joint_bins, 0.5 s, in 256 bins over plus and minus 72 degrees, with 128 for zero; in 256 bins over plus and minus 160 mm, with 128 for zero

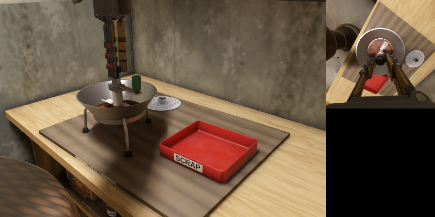R joints -9 -9 67 67 0 55 84, 568 84 211, 0 0 -100, 97 25 0, 40. Torso joints 258. Camera -39 -300 405, 84 35 -40, 38 -93 -2

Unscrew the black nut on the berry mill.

128 129 126 129 127 128 190 78 128
